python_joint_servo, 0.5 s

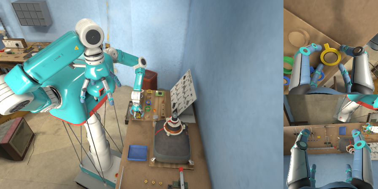R joints 133 68 -86 87 133 -113 -7, 365 -245 1418, 0 0 -100, 48 88 1, 126, tips 0 -73 123, 72 0 123, 0 72 123, -72 0 123. L joints 26 58 -79 118 -142 67 -8, 231 280 747, -1 0 -100, 13 -99 0, 64, tips 0 39 123, 39 0 123, 0 -39 123, -39 0 123. Torso joints 537. Base. Camera 706 -630 1806, -33 70 -63, 91 42 -1
right.servo_j([2.327, 1.185, -1.495, 1.515, 2.315, -1.981, -0.129])
right.gripper.move(0.126)
right.move_thumb(0.000, -0.073, 0.123)
right.move_index(0.072, 0.000, 0.123)
right.move_middle(0.000, 0.072, 0.123)
right.move_ring(-0.072, 0.000, 0.123)
left.servo_j([0.461, 1.012, -1.377, 2.065, -2.478, 1.175, -0.132])
left.gripper.move(0.064)
left.move_thumb(0.000, 0.039, 0.123)
left.move_index(0.039, 0.000, 0.123)
left.move_middle(0.000, -0.039, 0.123)
left.move_ring(-0.039, 0.000, 0.123)
torso.move(0.537)
base.move(0.000, 0.000, 0.000)

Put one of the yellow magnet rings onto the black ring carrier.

left.servo_j([0.461, 1.012, -1.377, 2.066, -2.478, 1.175, -0.131])
left.gripper.move(0.047)
left.move_thumb(0.000, 0.030, 0.123)
left.move_index(0.029, 0.000, 0.123)
left.move_middle(0.000, -0.030, 0.123)
left.move_ring(-0.030, 0.000, 0.123)
